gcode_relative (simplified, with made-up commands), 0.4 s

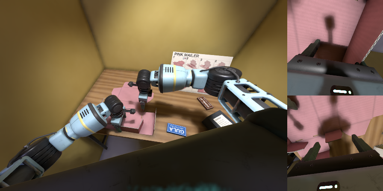R 516 -117 100, 14 -5 -99, 91 -40 15, 100. L 431 53 16, -3 -2 -100, -92 40 2, 91. Base. Camera 140 -18 607, 63 -16 -76, -24 -97 0

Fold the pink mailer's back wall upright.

T1 G91 G1 X-6.8 Y3.3 Z-55.3 A2.9 B6.7 C0.2 S100.2
T2 G91 G1 X0.0 Y0.0 Z0.0 A0.0 B0.0 C0.0 S91.7
